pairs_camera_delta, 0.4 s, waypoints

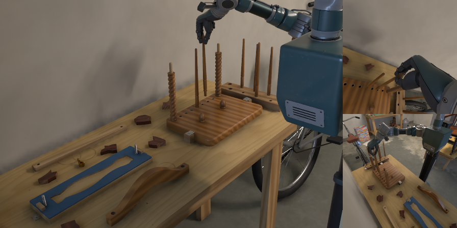R 129 -292 1525, -1 84 54, -54 -46 71, 0, tips 15 38 124, 24 54 126, 6 51 124, -9 40 59, -20 38 54. Base. Camera 1558, -5 -89 -46

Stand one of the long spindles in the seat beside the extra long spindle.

position x=-8 y=+21 z=+8 rotation rx=+0.0 ry=-0.1 rz=+0.2 thumb thumb_x=+1 thumb_y=+6 thumb_z=-1 index index_x=-1 index_y=-5 index_z=-2 middle middle_x=+0 middle_y=-1 middle_z=+0 ring ring_x=+0 ring_y=+0 ring_z=+0 little little_x=+1 little_y=+0 little_z=+0 | base forward=+0 left=+0 turn_left=+0.0
